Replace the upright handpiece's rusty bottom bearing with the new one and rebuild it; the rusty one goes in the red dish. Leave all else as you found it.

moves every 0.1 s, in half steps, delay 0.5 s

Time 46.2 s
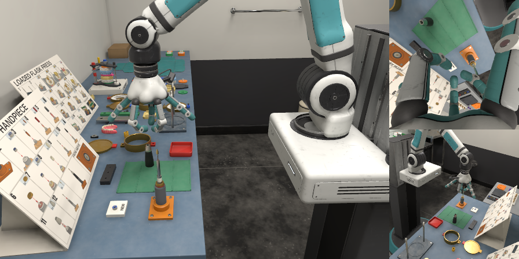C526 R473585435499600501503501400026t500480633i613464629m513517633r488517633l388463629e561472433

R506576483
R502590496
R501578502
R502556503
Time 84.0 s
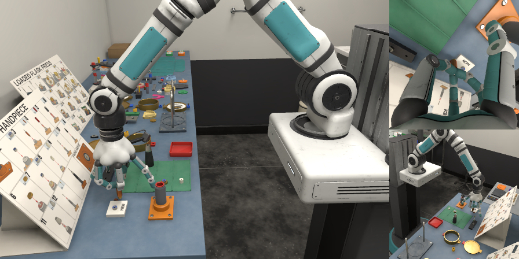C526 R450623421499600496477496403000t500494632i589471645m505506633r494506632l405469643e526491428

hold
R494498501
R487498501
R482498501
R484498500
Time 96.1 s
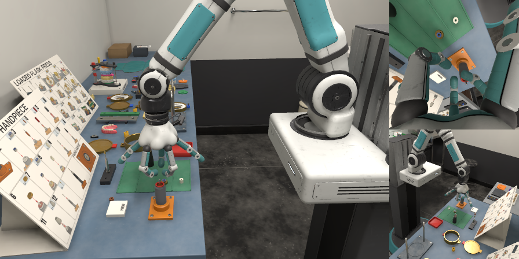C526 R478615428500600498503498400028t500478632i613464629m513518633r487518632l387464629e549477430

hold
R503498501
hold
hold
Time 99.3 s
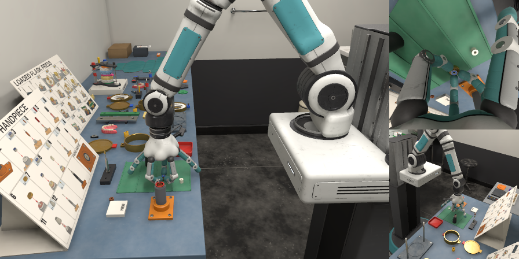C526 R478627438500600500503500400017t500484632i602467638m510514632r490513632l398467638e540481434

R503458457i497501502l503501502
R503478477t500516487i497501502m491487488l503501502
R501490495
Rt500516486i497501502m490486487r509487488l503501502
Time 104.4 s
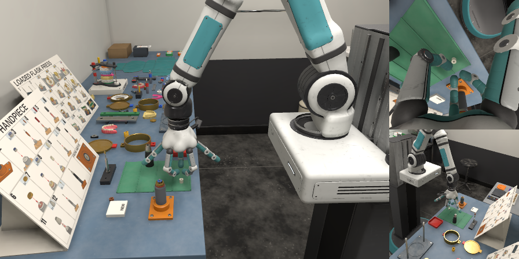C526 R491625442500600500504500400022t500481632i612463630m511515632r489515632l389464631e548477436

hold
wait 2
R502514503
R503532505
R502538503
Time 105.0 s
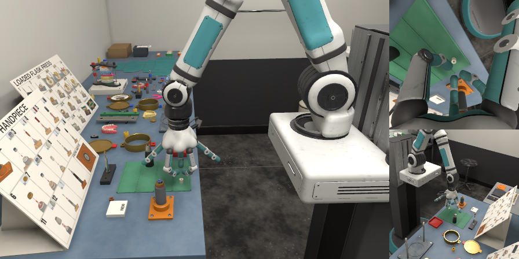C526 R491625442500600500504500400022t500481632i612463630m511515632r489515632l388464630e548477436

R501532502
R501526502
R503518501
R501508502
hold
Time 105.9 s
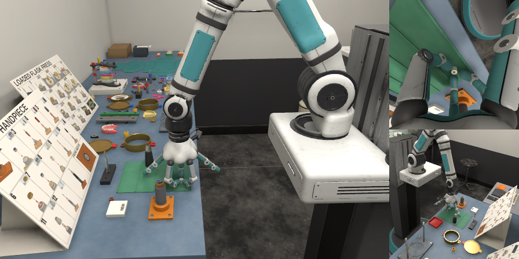C526 R491634443500600500503500400022t500481632i612463630m511515632r489515632l388464630e539482437

Rt500504500
Rt500504500m497496500r503496500l499500499
Rt500504500m497496500r503496500
Rt500502500m499498500r501498500
Rt500507495i499500501m496494495r504494495l500501500
Rt500515486i497501503m491488487r509488487l502501502
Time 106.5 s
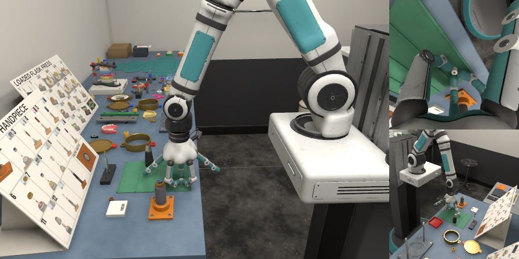C526 R491634443500600500503500400016t500484632i612463630m509513633r491513632l388463630e539482437

R503488501t500520480i493502506m488484482r512484482l505502504
R502468499t500518483i493502506m489486484r511486484l506502505
R498448489t500518484i493502506m489485485r512485485l507502505
R489434474i494502505r512486485l506502505
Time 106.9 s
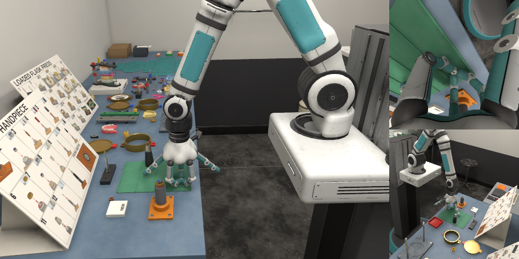C526 R491634443500600500503500400009t500487633i612463630m507510633r493510633l389464631e539482437

R480430449t500517484i494502504m489486485l506502504
R470434429t500516486m490486486r511486486l506502504
R466440418t500515487m490487487r511487487l503501502
R464442415t500514487i496502503m491487487r511488487l504501502
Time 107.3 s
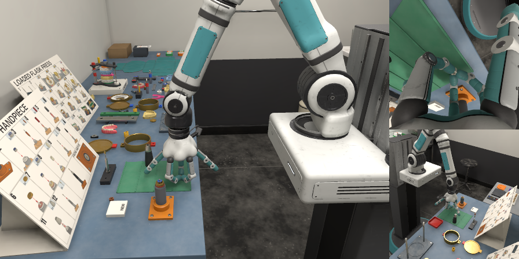C526 R491630442500600500503500400007t500489631i606465635m507509631r493509631l395466636e542480437

R469446423t500514488i494502504m491488488r510488488
R475456441t500513488i495502503r510489488
R485472462t500513489i498501501m492489489l503501502
R493486483i499500500r510490489l504501502
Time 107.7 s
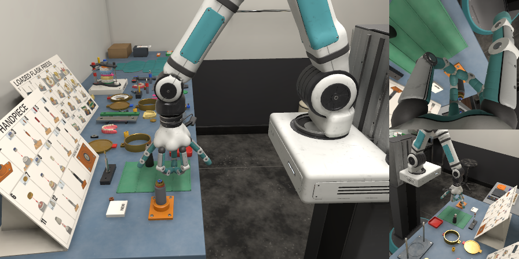C526 R486616430500600501503501400007t500490631i599467640m507509632r493509632l402469641e551476432

Ri498500501
R501498502498502501500
hold
Rt500512489i499501501l502500500
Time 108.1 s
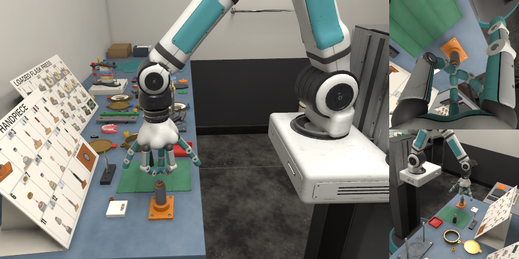C526 R479606414500600501503501400007t500490631i594469643m507509632r493509632l405469643e554475427

Ri499501500
R504502502t500512490m492490490
R504506502
R504514502499500503500i498501501
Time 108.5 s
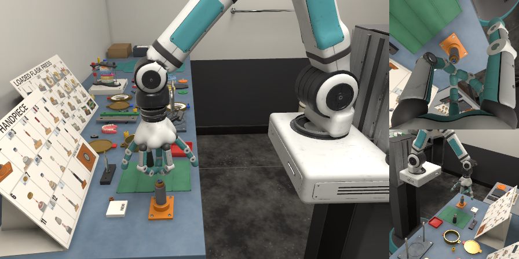C526 R479605413500600500503500400007t500490631i593469644m507509632r493509632l409471645e554475427

R502524503
R502526503
R501520502
R503512501
R503510501
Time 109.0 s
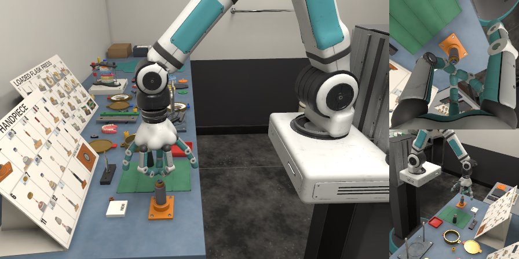C526 R479606413500600500503500400007t500490631i591470644m507509632r493509632l411471645e554475427

R504508502
hold
hold
R501500502
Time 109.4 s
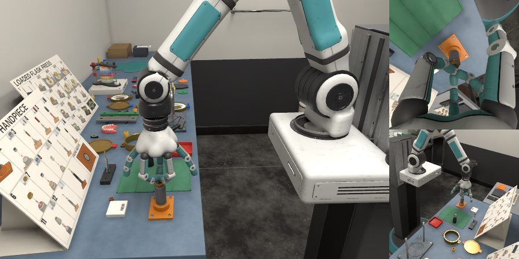C526 R479611414499600500503500400007t500490631i589471645m507509632r493509632l411471645e551476426

hold
hold
Rt500511490r510491490
Rt500505496m496496496r505496496
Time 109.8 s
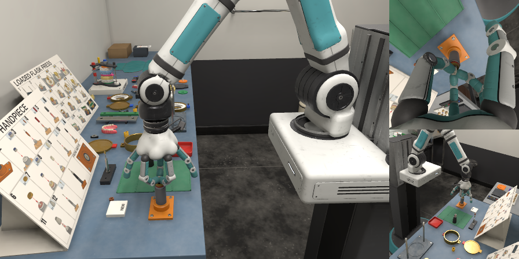C526 R479612414499600500503500400007t500490631i589471645m507509632r493509632l411471645e550476426

Rt500499500m500499500r500499500
Rm500501500r500501500
Rt500499500m501501500r499501500
Rt500499500m501501500r499501500
Rt500498500i502499499m501502500r499502500l498500499
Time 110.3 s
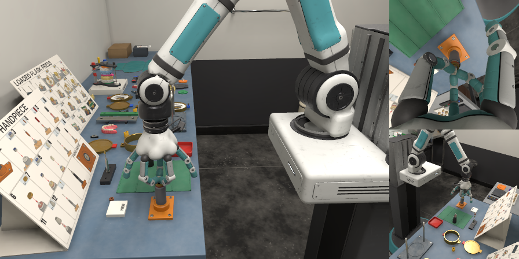C526 R479612413499600500503500400007t500489631i589471645m507509632r493509632l411471645e550477426

Rt500494500i506498497m504505500r497505500l494498497
Rt500494500i513496492r497505500l486496492
Ri513496492l486495492
Rt500498501i513496491l484495489
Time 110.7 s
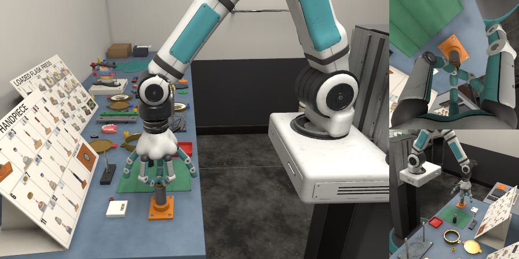C526 R479613413499600500503500400010t500488632i589471645m507510632r492510632l411471645e550477426

R502484503i511496491l489496492
R502464503i509497492l492498494
R493448509500506500500i507498494l496499496
R482444517500514500500i504499497
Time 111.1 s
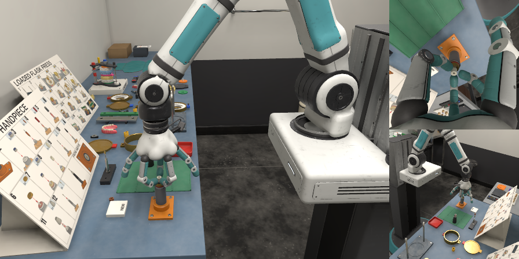C526 R479613413499600500503500400020t500482632i597469641m511514632r489514632l403468640e549477426

R461456537500520500500l499500499
R442474555500524500500l496499496
R427486566499528498500l496499496
R422488569499530498500
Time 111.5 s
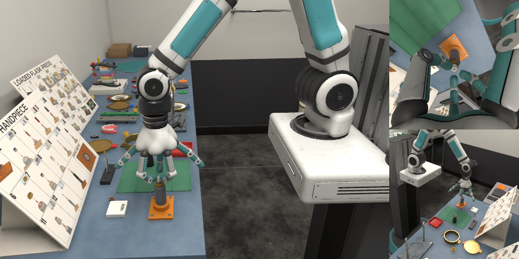C526 R479608414499600500502500400023t500481633i610465631m511515632r488515632l389464630e552476426

R421488572500530500500l496499496
R423488571501530502500l496499496
R423488571501530502500
R423490571500530500500
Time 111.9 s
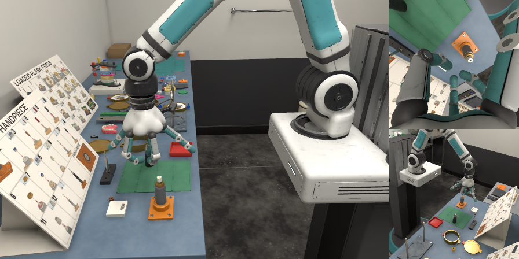C526 R469600422499600500487500401023t500481633i613464629m511515632r488515632l390464632e552475429

R426498567500528500500
R433510560501526502500
R448532546501524502500
R465556532500524500500
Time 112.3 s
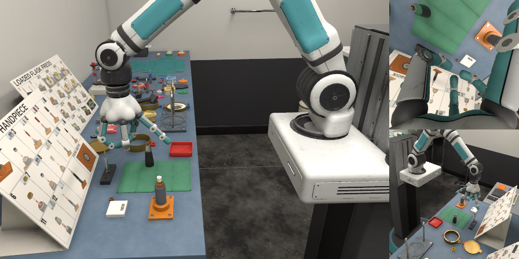C526 R452598437500600500465500406023t500481633i613464629m511515632r488515632l389464631e540481433

R481578518500518500500
R495590507
R503582501
R504562500501500502500
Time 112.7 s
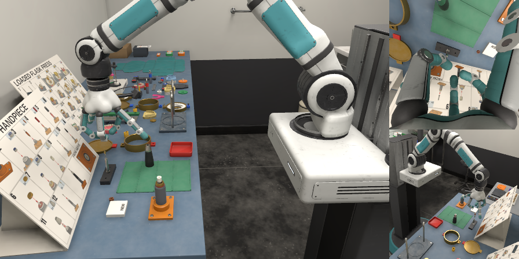C526 R436599450500600500446500416023t500481633i613464629m511515632r488515632l389464631e528489439

R503538501
hold
R500502500
hold
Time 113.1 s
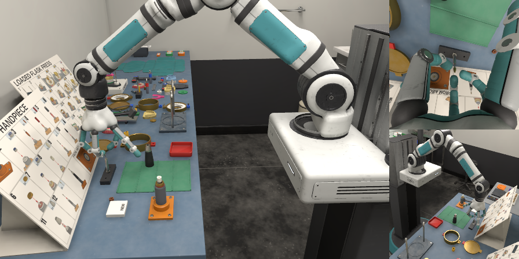C526 R433616454501600499438500422023t500481633i613464629m511515632r488515632l389464631e519499441

hold
R503498501
Rt500501500l498499498
Rt500504500m498497500r502497500
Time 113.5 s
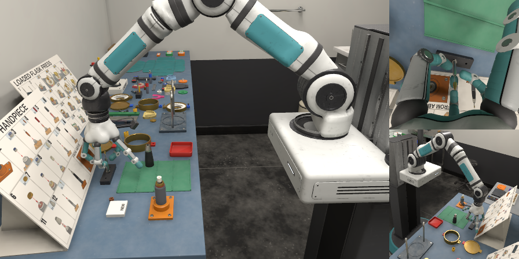C526 R433623454500600500438500422023t500481633i613464629m511515632r488515632l389464631e516502442

Rt500505500m497496500r503497500
Rt500505500r503497500
Rt500505500m497496500r503496500
Rt500505500m497496500r503496500
Rt500505500m497496500r503496500
Rt500505500m497496500r503496500
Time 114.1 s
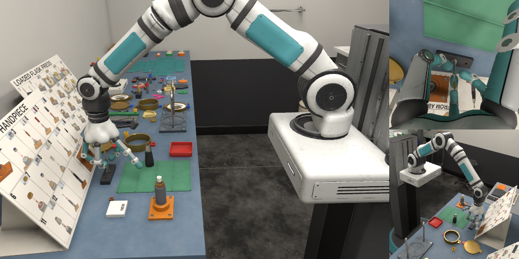C526 R433624453500600500438500422020t500483633i613464629m511514632r489514632l389464631e516503442

Rt500500499m499500500r503496500
Rt500502498m498498498r501498498
Rt500506494i496501504m496495495r503496495l501500501
Rt500509493i494502505m495494494r504496494l504501504
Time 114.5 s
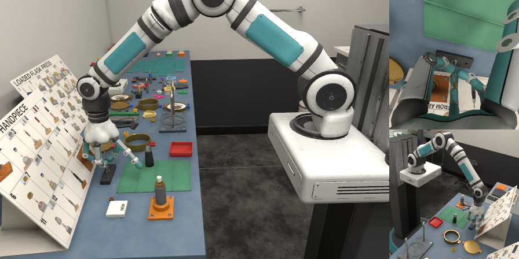C526 R433624453500600500438500422008t500489633i613464629m507510633r493510633l389464631e516503442

Rt500507495m496495495r503497496l507502506
R503490501i494502505l507502506
R503478501i494502505l506502505
R507464496500496500500i494502505r503496497l505502504
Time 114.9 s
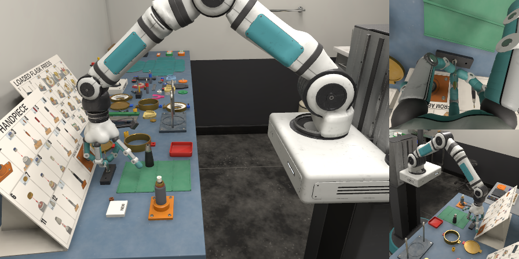C526 R433624453500600500438500422005t500490633i613464629m507509633r494508633l389464631e516502442

R515456489500490500500i494502504m496495495
R535456473500482500500i495501504m496494495
R557462455500476500500i496501503l502500501
R571464442500470500500t500506495i495501503
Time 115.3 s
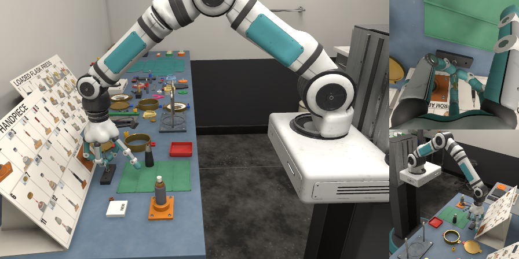C526 R433622453500600500438500422004t500492632i606466635m506508632r494508632l395466637e516502442

R577462437500468500500t500507495i499500501
R578462436500468500500i501500499m495494494l502501501
R578462436499468498500t500508494i501500499m495493493r504495496l503501502
R578462436499468498500m494493493l503501502
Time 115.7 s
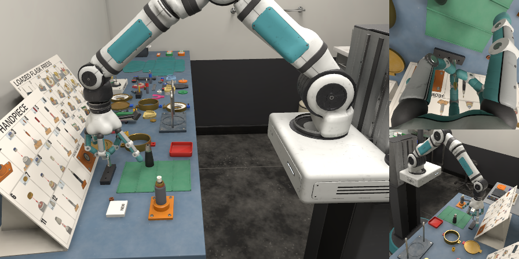C526 R438614449500600500446500416004t500492632i599468640m506508632r494508632l399468640e521496440

R578462436499468498500i498501501l503501502
R577462437499468498500i497501502l502501501
R575464438499470498500i496501502
R565468448499474498500
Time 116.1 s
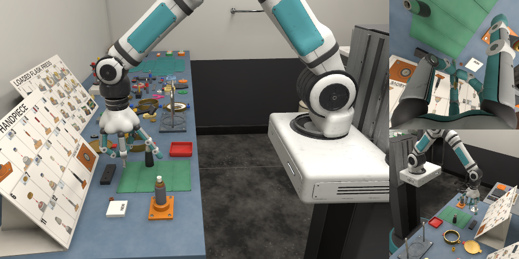C526 R454607435499600500467500406003t500492632i597468642m506508632r494508632l402468641e534485434

R551476461499480498500l501501501
R533484476499488498500i498501501l502501501
R516492491498494501500
Ri498501501m494492492l501500500
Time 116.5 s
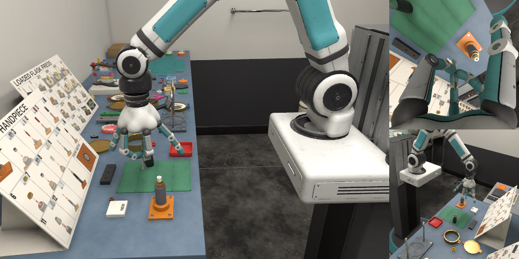C526 R472598420500600500492500400003t500492632i595469643m506508632r494508632l405469643e554475429

R501498502499500498500l501500500
hold
Ri498500500l502501501
hold
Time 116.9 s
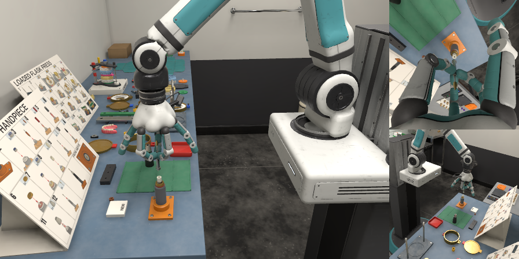C526 R479595414500600500503500400003t500492632i592470644m506508632r494508632l407470644e560473428

R499502503i499500500l503501501
R498506504501500497500
R498514504500500496500
R499524503
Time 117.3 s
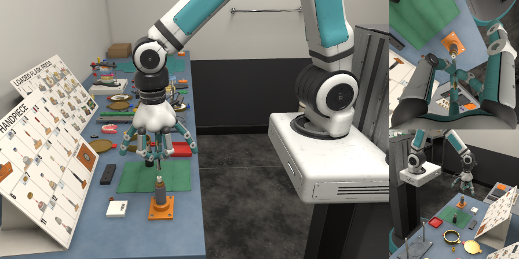C526 R479595413501600500503500400003t500492632i590471645m506508632r494508632l409471644e561473428

R501522502
R504516502
R504510502
R504508502
hold
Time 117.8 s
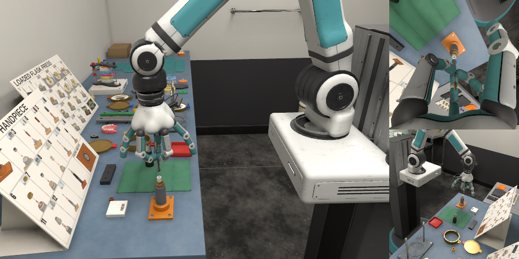C526 R479597414503600500503500400003t500492632i589471645m506508632r494508632l411472645e557474427

Rm493492492r504496497
hold
hold
Rt500505496m495495495r502497498
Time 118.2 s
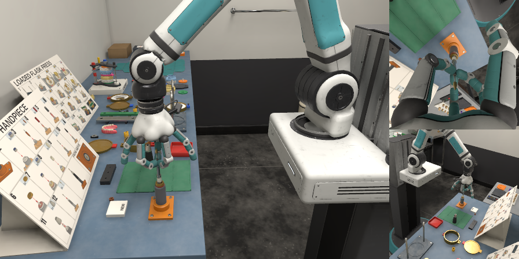C526 R479600414503600500503500400003t500492632i589471645m506508632r494508632l411472645e556474427

Rt500501499m499499499r501499500
Rt500499500m500501500r500501500
Rm501501500
Rt500499500r499501500
Rm501501500r499501500
Rt500496500m502503500r497503500
Rt500490500i510497495m504507500r495506500l490497495
Rt500488500i513496492m506508500r494509500l487495493
Rt500488500i513496492m507509500r493510500l485495490
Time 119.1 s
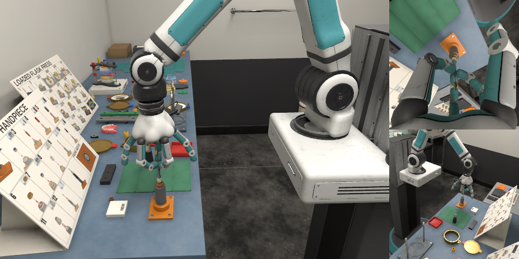C526 R479601414503600500503500400006t500490632i589471645m507510633r493509632l411472645e555474427

Rt500492500i513496491m505506500l487496491
Rr497504500l489496491
Ri508497494m501502500l491497493
Ri505498495
R504496502i504499497
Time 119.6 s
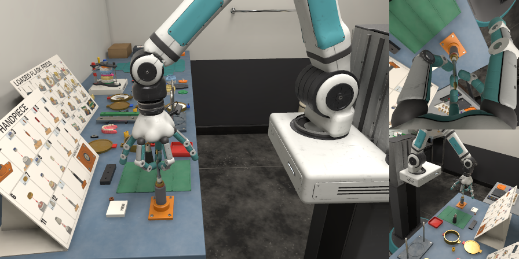C526 R479601414503600500503500400021t500482632i596469641m511515632r489514632l404469642e555474427

R504486502
R501474502
R501458502
R502444503
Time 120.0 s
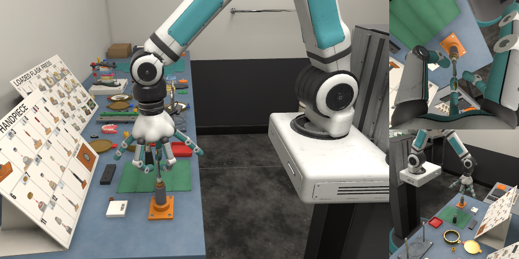C526 R479601414503600500503500400036t500474632i609465633m516521633r485521632l390464632e555474427

R502426503
R501422509
R496438525
R490470546500500500500
